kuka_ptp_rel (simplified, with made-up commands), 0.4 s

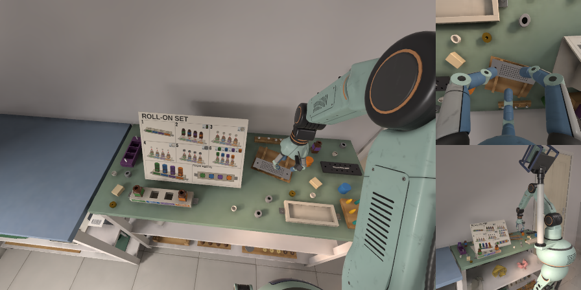R joints 1 33 107 2 36 -61, 477 0 925, -2 2 -100, 53 85 1, 46, tips 0 -31 146, 27 15 146, -27 16 147. Torso joints 316. Base. Camera 44 218 1562, 62 7 -78, 11 -99 0

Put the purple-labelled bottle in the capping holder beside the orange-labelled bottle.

PTP_REL {A1 7.03, A2 8.03, A3 -16.33, A4 0.09, A5 8.41, A6 -8.24}
GRIP(45.8)
